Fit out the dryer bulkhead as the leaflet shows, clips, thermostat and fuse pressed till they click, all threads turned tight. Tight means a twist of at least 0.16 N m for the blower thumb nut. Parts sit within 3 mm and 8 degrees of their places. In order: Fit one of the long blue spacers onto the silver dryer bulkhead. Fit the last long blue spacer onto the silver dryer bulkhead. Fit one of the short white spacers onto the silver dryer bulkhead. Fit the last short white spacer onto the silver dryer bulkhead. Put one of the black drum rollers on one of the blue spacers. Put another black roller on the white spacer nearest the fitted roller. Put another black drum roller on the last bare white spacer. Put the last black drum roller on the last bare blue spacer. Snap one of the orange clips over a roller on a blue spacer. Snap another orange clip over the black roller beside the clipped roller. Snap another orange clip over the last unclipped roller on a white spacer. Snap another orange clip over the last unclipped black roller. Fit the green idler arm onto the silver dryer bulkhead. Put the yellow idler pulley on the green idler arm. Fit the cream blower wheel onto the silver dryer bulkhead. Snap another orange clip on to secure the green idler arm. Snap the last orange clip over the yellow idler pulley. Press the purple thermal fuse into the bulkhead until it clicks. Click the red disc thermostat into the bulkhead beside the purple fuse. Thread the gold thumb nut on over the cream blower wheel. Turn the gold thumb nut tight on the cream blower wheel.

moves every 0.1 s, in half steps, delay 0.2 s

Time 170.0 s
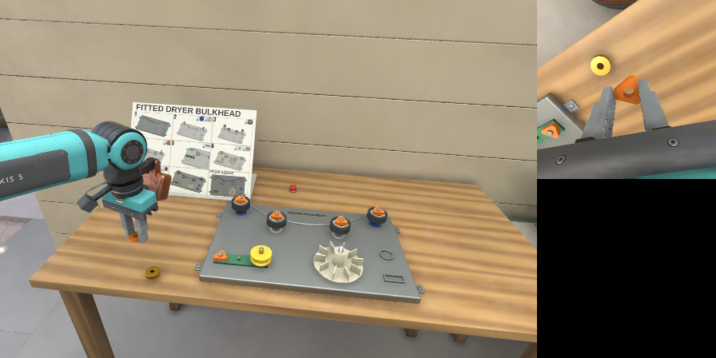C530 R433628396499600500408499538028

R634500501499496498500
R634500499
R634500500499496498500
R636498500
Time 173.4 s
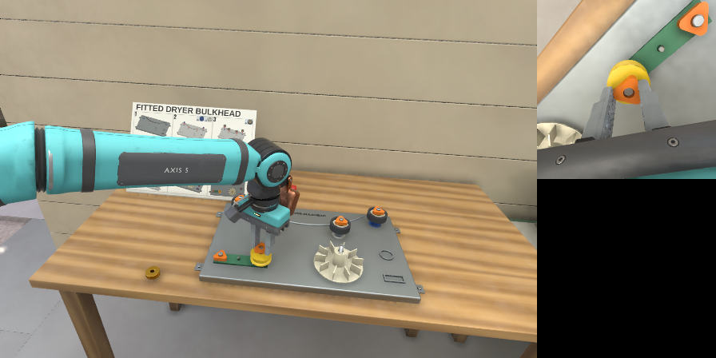C530 R500635397500600500418500558028

R499516498
R497526500
R497528500
R497526500
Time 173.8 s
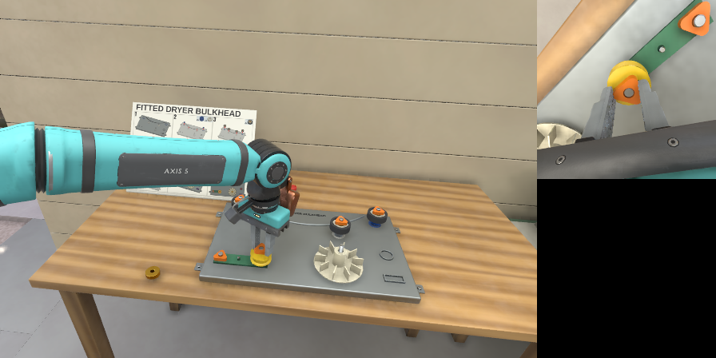C530 R500637397500600500418500558028

R497524500
R497510500
R497494500
R497492500
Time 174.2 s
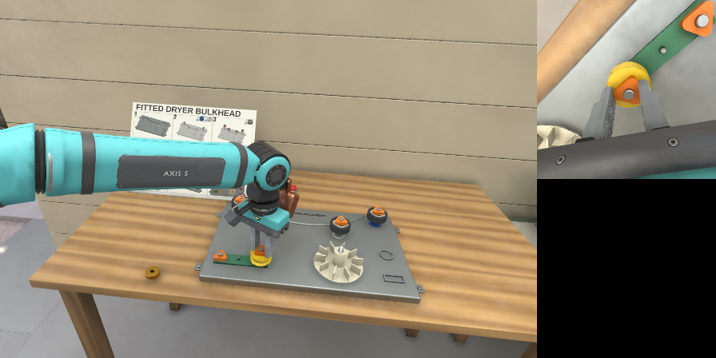C530 R500637397500600500418500558028

hold
hold
R496492498500500500513
hold
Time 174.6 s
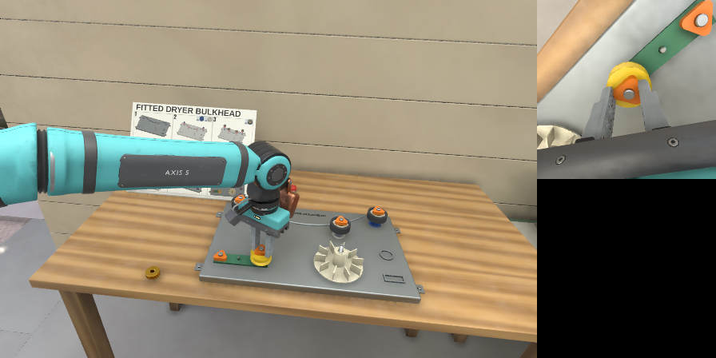C530 R500637397500600500418500558028

hold
hold
R497492500
R494474502
R486454505500496500500
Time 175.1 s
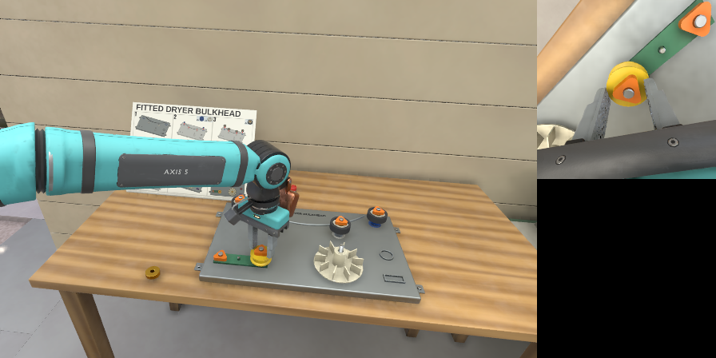C530 R500637397500600500418500558041

R462442519497484502500
R434442534493470505500
R409456548490460507500
R399472553489456504495
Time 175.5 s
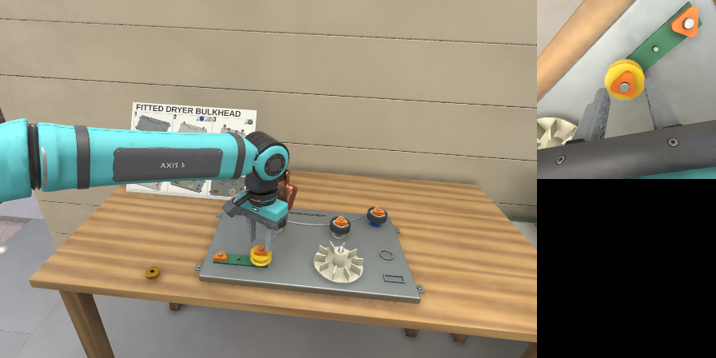C530 R497630399499600499415500553041

R397484554488456504500
R395488555489456505500
R397492557489456504500
R395494557488456503500
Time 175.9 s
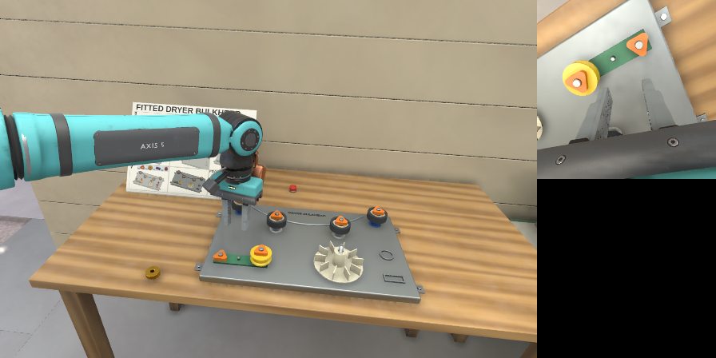C530 R477625410498600490403501526036

R395496557490456502500
R396496555490456501500
R397496554490456501500
R397498555488456500500
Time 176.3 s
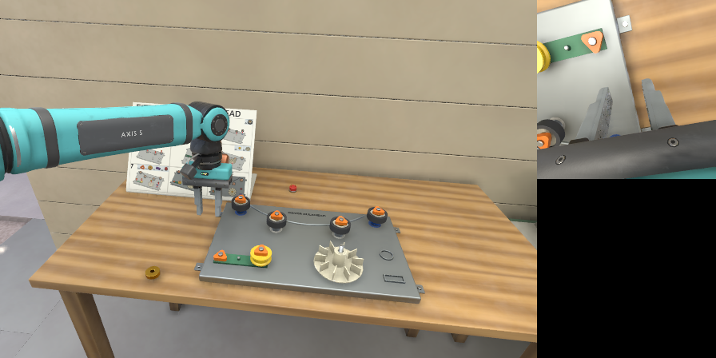C530 R461624419500599484400501502036

R397498556488458499500
R398498558488458498500
R400496556490456498500
R399498556490456497500
